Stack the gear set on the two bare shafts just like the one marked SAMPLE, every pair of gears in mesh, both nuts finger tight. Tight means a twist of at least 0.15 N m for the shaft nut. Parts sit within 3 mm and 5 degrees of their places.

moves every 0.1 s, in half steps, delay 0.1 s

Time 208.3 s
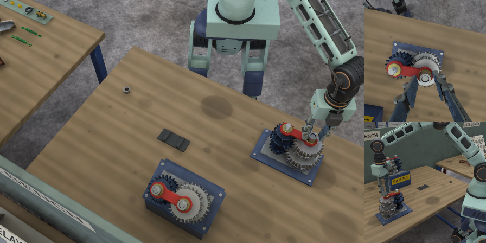C558 R595736384500600500600500503037e551636454

R500500500500440500500
R500500500500480500500
hold
R500500500500500500477
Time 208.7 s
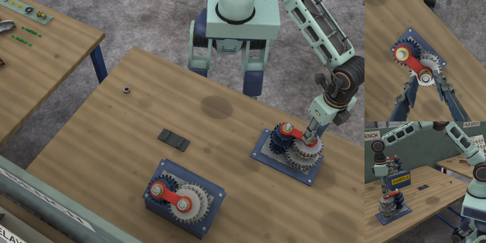C558 R595736384500600500587500548037e548638453

hold
hold
hold
hold
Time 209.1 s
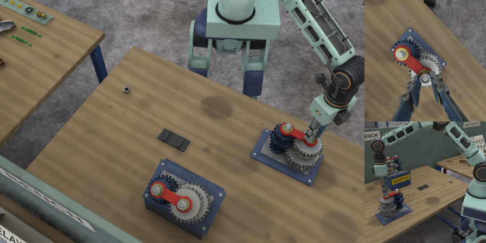C558 R595736384500600500587500549024e548638453

hold
R499500498500508500500
R500500500500546500500
R500500500500586500500
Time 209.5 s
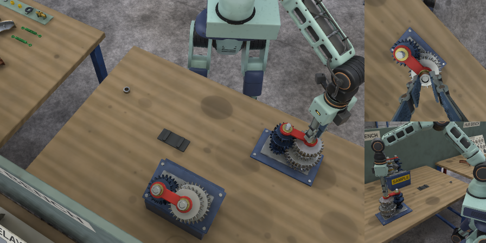C558 R595736384500600500588500547023e548638453

R500500500500604500500
R499500498500604500500
R499500498500606500500
R499500498500606500500
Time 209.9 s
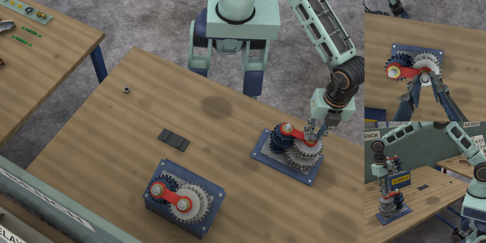C558 R595736384500600500597500477023e553635455

R500500500500604500500
R500500500500606500500
R500500500500604500500
R500500500502606499500
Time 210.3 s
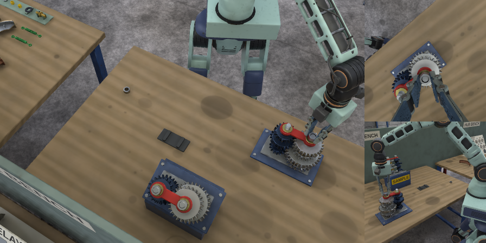C558 R595736384500600500543500410023e559633458

R499500498502606499500
R500502500500608500500
R500502500501606502500
R500502500503608501500
